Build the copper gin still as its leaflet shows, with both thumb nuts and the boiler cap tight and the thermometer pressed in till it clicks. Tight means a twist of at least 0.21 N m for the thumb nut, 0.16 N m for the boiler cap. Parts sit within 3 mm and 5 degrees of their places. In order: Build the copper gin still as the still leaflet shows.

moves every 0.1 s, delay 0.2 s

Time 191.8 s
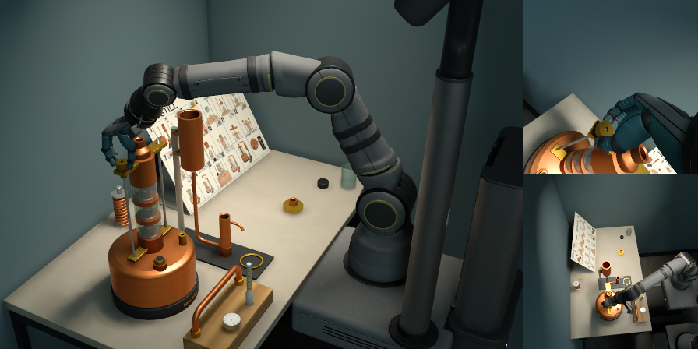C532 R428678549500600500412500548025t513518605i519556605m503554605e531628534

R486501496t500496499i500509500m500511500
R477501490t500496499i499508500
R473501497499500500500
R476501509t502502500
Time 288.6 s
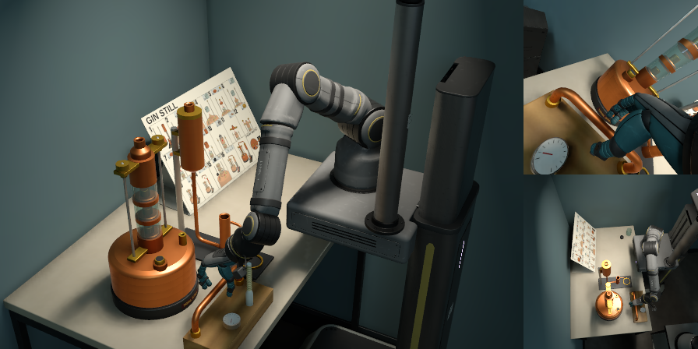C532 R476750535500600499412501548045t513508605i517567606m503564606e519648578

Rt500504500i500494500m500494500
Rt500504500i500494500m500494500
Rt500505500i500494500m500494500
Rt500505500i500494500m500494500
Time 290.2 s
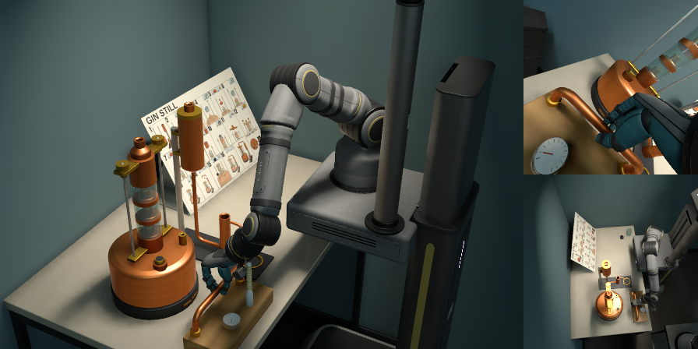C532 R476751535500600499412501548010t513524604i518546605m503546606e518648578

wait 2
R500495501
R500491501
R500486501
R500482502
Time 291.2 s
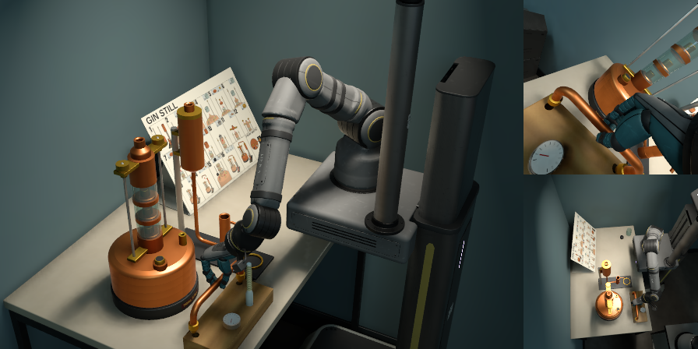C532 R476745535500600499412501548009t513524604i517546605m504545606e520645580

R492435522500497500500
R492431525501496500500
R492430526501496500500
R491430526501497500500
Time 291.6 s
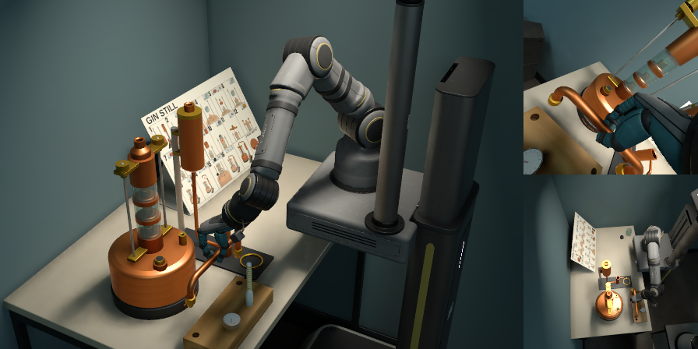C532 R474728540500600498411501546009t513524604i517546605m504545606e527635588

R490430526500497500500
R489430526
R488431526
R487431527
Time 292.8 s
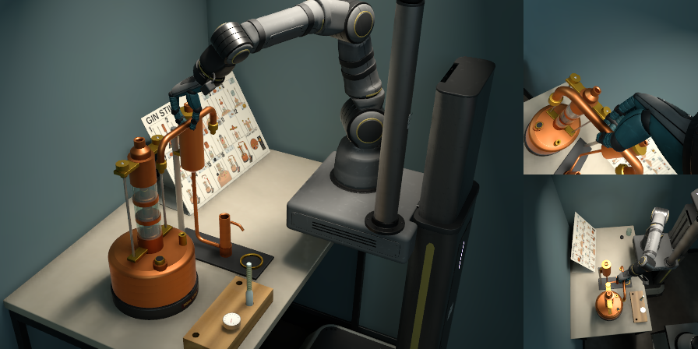C532 R460661565500600499412500547009t513524604i517546605m504545606e547622603

R472484537
R479494529
R487501518
R493503510
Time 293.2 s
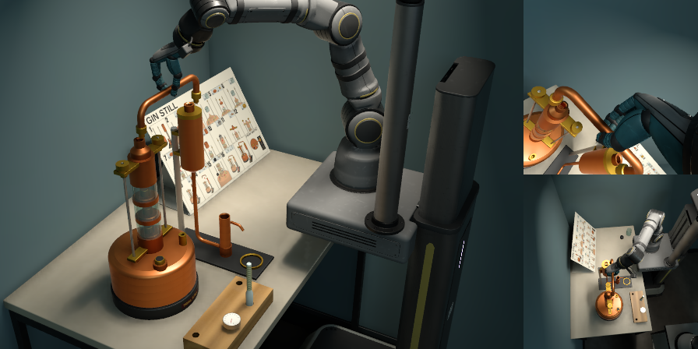C532 R451650577500600499412501548009t513524604i517546605m504545606e541624605

R497503505t499511497i500493497m500495498
hold
hold
hold
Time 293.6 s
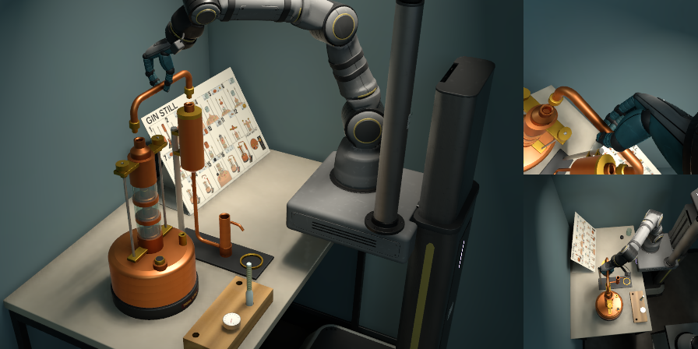C532 R447651583500600499412500548009t513524604i517546605m504545606e540624606

Rt502511497
Ri499495498
hold
Rt500511497
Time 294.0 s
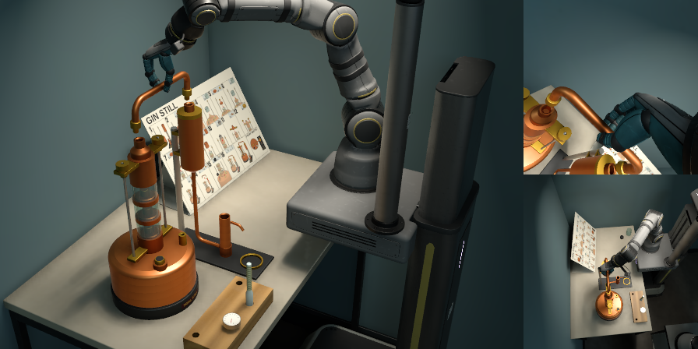C532 R447651583500600499412500548009t513524604i518545605m503545606e540624606

Rt499511497
Rt498511497i500493497
hold
hold
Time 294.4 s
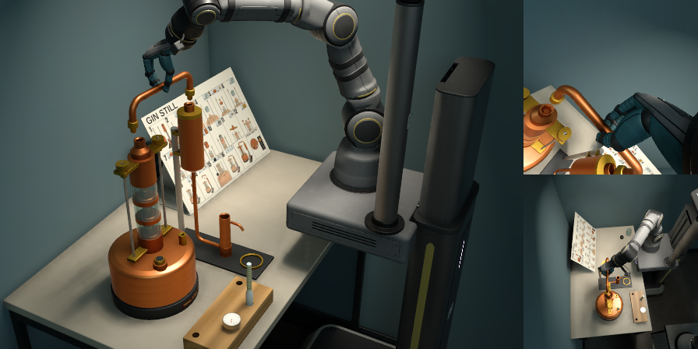C532 R447651583500600499412500548009t514524604i517546605m503545606e540624606

hold
R499501502499495496500
R499503502498492494500
R499503502497492494500
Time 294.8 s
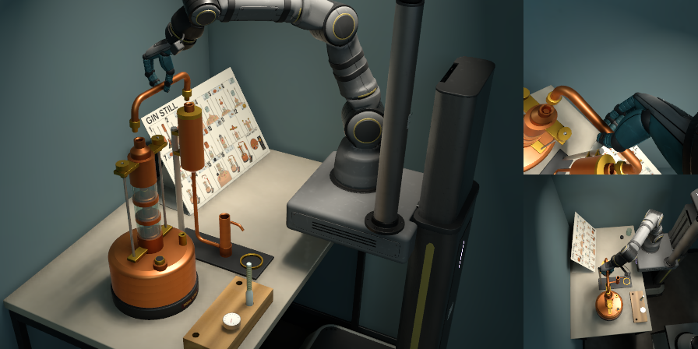C532 R447651583500600499412500548009t512524604i518545605m503545606e540624606

hold
R500499501
hold
hold
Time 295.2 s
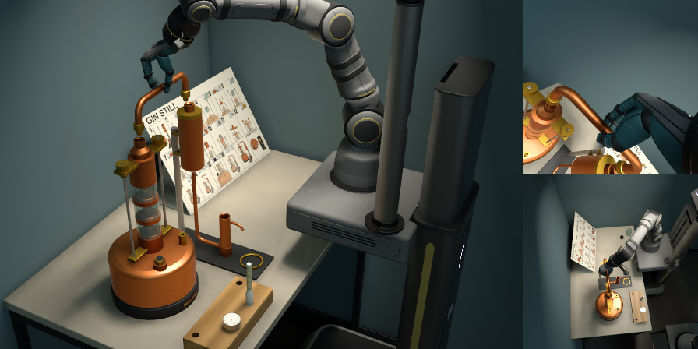C532 R446652583506600497409506541009t512524604i518545605m503545606e538625606

R500500501501502499500
R500501501502505498500
R500502501502506497500
R500502501501505497500
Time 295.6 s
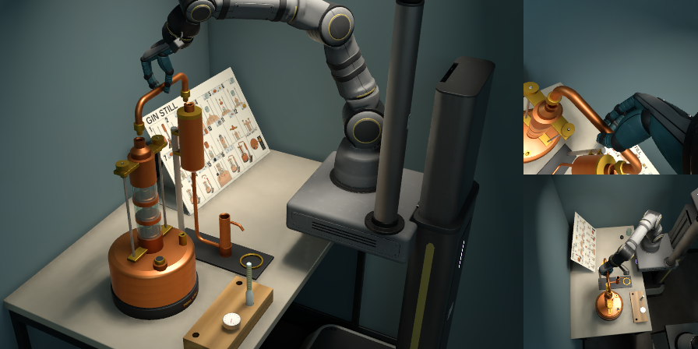C532 R446652583506600497409507541009t512524604i518545605m503545606e538625606

R500504501
R500506501
R501509501500501500500
R501510501
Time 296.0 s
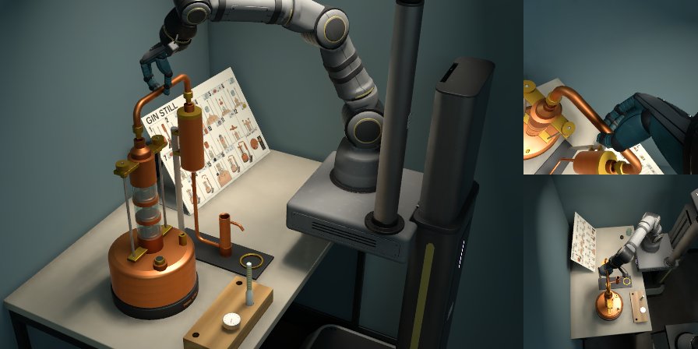C532 R446653583510600498412509547009t512524604i518545605m503545606e535626606

R501510502
R500508502
R500506501
hold
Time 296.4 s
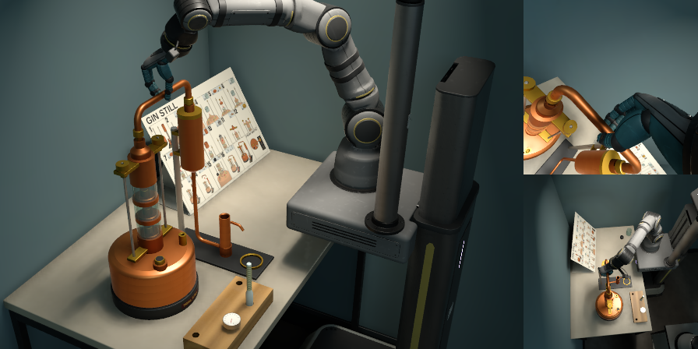C532 R447657583509600498412509547008t512524604i518545605m503545606e536626606

Rt503507498
Rt504506499
Rt505505499
hold
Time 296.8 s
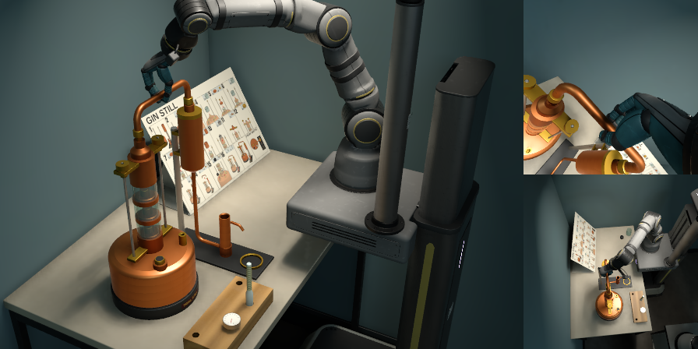C532 R447658583509600498412509547002t512529603i518543604m504543605e536625606

R501499501501500501500m500499499
R502499501502500503500t500504499
R502500500503500503500
R501501500504501502500
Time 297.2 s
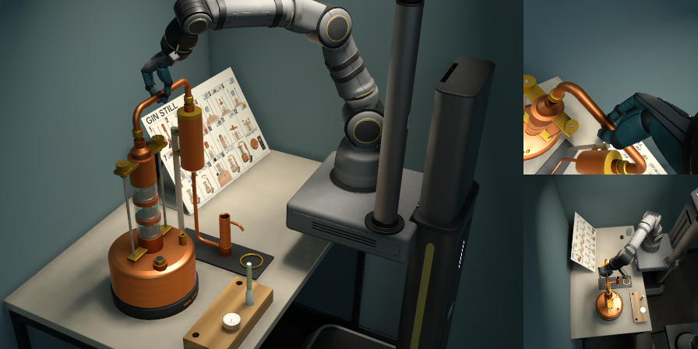C532 R447658583509600499412508547000t515530603i518543604m504541604e537625606

R500503500503501500500
R500504500
R500504500
Rt500503499
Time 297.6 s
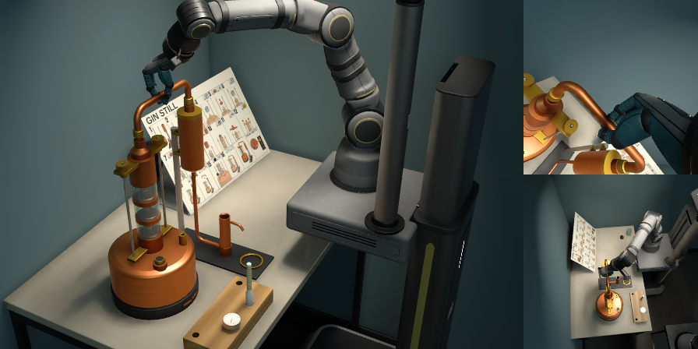C532 R447659583507600503413505548000t514530603i518542603m504542604e538625605

Rt499503499
hold
hold
R500498502t500502499
R500497502
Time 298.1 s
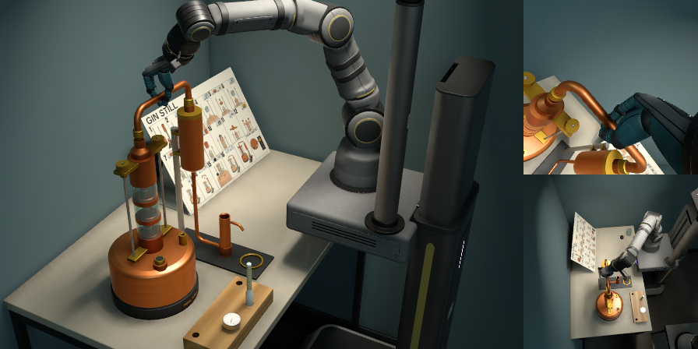C532 R447660582507600503413505548000t514531603i517541603m504541604e537625605

R500496502t501502499
R501496502
R501496502
R501497503
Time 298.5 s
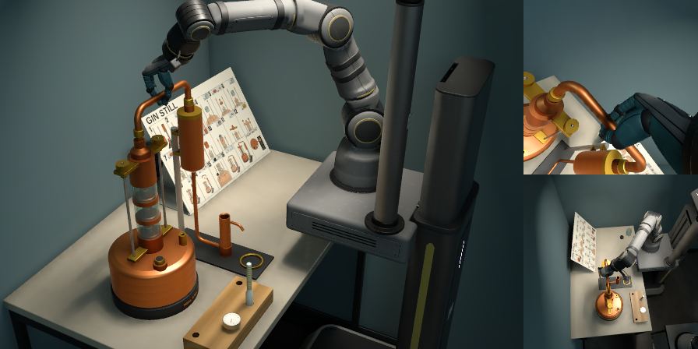C532 R447659583507600503413505548000t514531603i517541603m504541604e537625605

R501500503
R501502503
R501504502
R500504502
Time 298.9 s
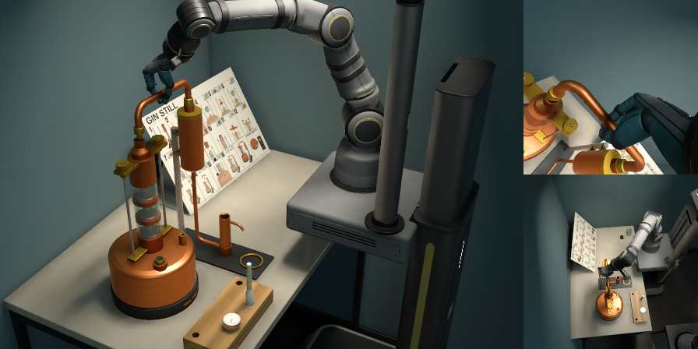C532 R447659583507600503413505548000t514531603i517541603m504541604e538625605

R500504502
R500504502
R500503501
hold
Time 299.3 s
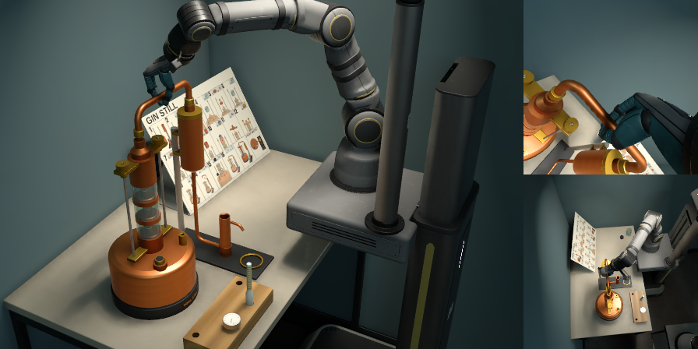C532 R447660583507600503413505548000t514531603i517541603m504541604e538625605

hold
hold
Rt498496502i500511502m500511501
Rt498490502i501520502
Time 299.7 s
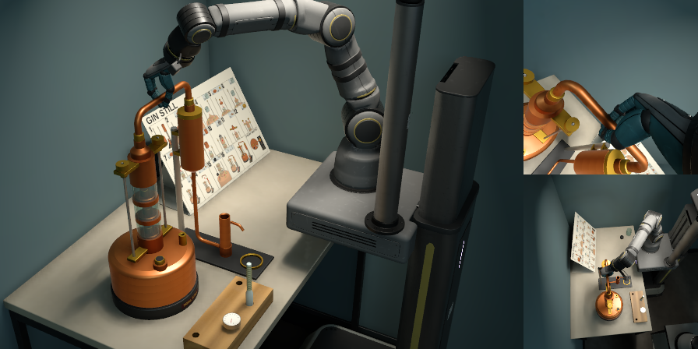C532 R447661583507600503413505548000t514531603i517541603m504541604e538625605

Rt499488502i500520502m500515501
Ri500511501m500511501
Rt500495500i500502500
Ri500499500
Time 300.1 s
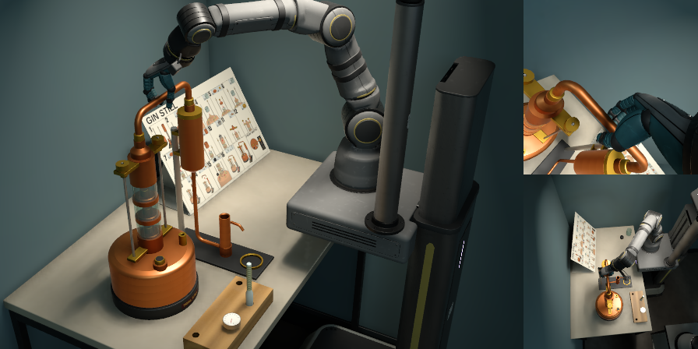C532 R447661583507600503413505548022t513522605i518560605m504554605e538625605

hold
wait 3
R501486501501499502500t500495500i500505500m500506500
R501474502502498504500t500489500i500511500m500511500
R502465503502497504500t500486500i500514500m500515500
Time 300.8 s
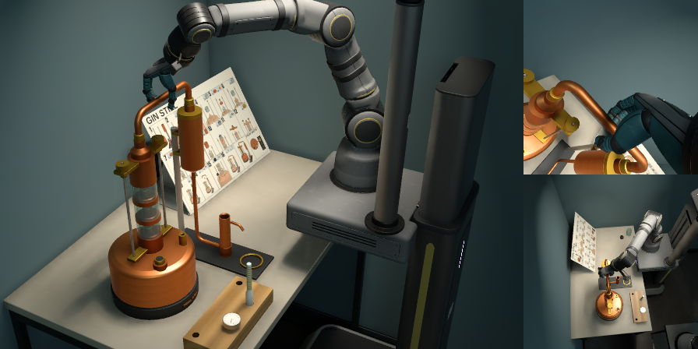C532 R447661583507600503413505548028t513519604i518560605m504559605e538625605

R504466507501496503500t500489500
R509473517500496501500m500506500
R516481529499495501500
R524489544499495500500
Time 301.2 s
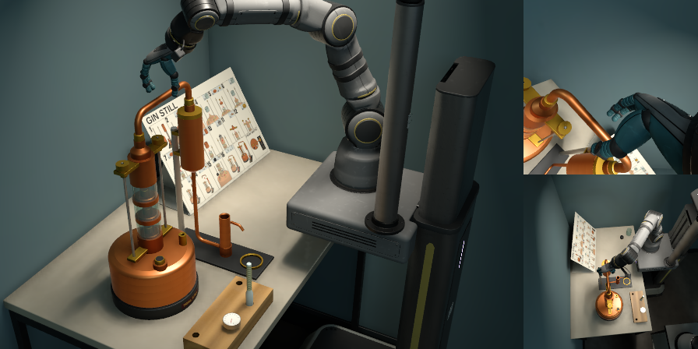C532 R448652584503600505411501546053t513507605i518573606m503573605e539624605

R530496555499495500500
R532505561499494500500
R532513563499493500500
R529524560499492501500
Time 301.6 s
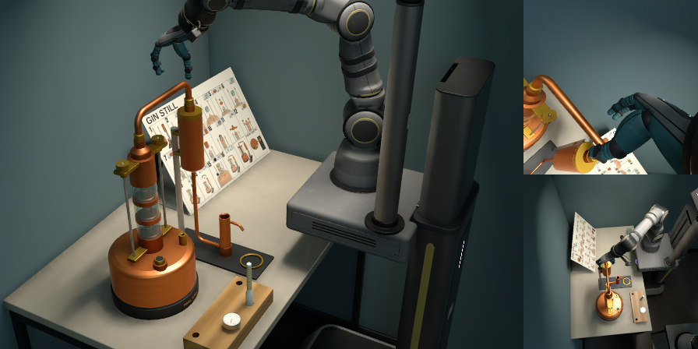C532 R454647595502600504409501540058t513504605i518574605m503575605e551621607

R526534557499491501500
R522545551499489500500e528503494
R519552546499488500500
R516557543499488500500
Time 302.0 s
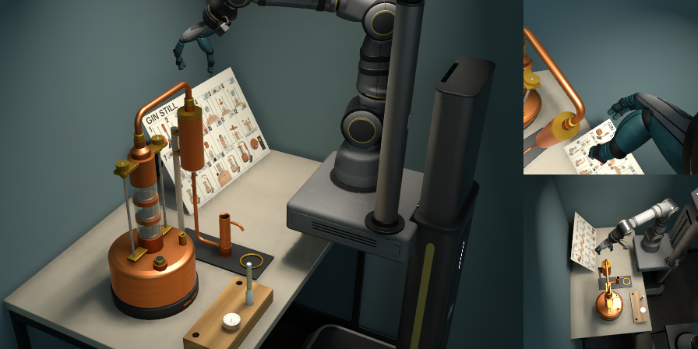C532 R464654615501600503405500532058t513504605i518574605m503575605e567620606

R514559541499489500500
R513559541499490500500
R513558542500491500500
R514556543500493500500
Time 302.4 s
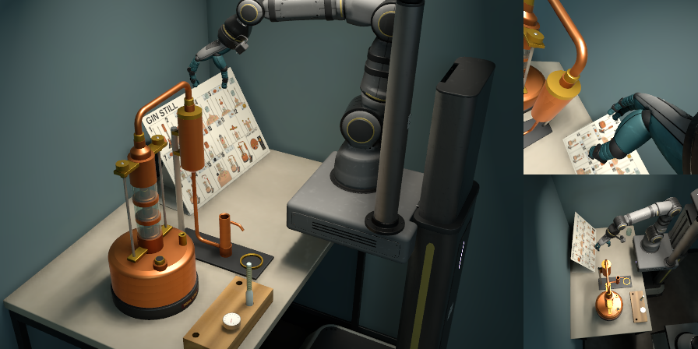C532 R470672629501600502402500519058t513504605i518574605m503575605e572621606

R515555545500494500500
R516553547
R516552549500497500500
R515554547500497500500
